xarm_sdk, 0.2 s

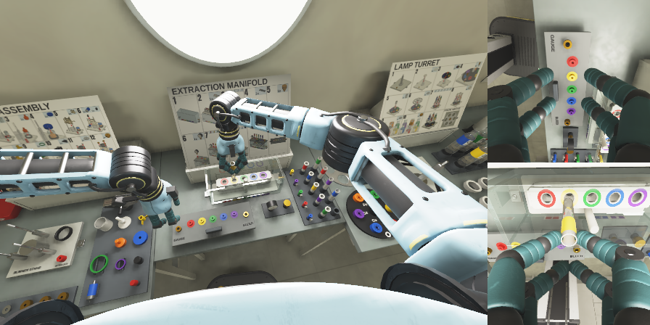R 478 -1 185, -21 -3 -98, 10 -99 0, 11, tips 19 -13 131, 19 14 131, -19 8 129, -19 -6 129. L 331 187 205, 0 0 -100, 99 13 0, 31, tips 19 23 131, 19 -23 131, -19 -23 131, -19 23 131. Base. Head -5 55. Camera 126 -5 718, 57 -5 -82, -9 -100 0
right.set_servo_cartesian([477.9, -0.7, 184.5, 179.8, 12.4, 5.9])
right.set_gripper_position(84)
right.move_thumb(18.6, -13.2, 131.2)
right.move_index(18.6, 13.9, 131.3)
right.move_middle(-18.6, 7.7, 129.0)
right.move_ring(-18.6, -6.2, 129.0)
left.set_servo_cartesian([331.5, 186.6, 204.9, 179.9, -0.1, 97.2])
left.set_gripper_position(232)
left.move_thumb(18.7, 23.4, 130.8)
left.move_index(18.6, -23.3, 131.0)
left.move_middle(-18.6, -22.7, 131.2)
left.move_ring(-18.6, 22.7, 131.0)
base.move(0.0, 0.0, 0.0)
head.move(-5.1, 55.1)

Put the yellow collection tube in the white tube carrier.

right.set_servo_cartesian([477.8, -0.6, 176.3, 179.9, 12.1, 6.0])
right.set_gripper_position(0)
right.move_thumb(18.6, -9.2, 130.2)
right.move_index(18.6, 6.9, 128.3)
right.move_middle(-18.6, 8.7, 128.9)
right.move_ring(-18.6, -7.2, 129.0)
left.set_servo_cartesian([331.4, 187.0, 204.8, 179.9, -0.1, 97.2])
left.set_gripper_position(231)
left.move_thumb(18.7, 23.3, 130.8)
left.move_index(18.6, -23.1, 130.9)
left.move_middle(-18.6, -22.8, 131.1)
left.move_ring(-18.6, 22.5, 131.0)
base.move(-0.2, 0.1, 0.0)
head.move(-5.3, 55.0)
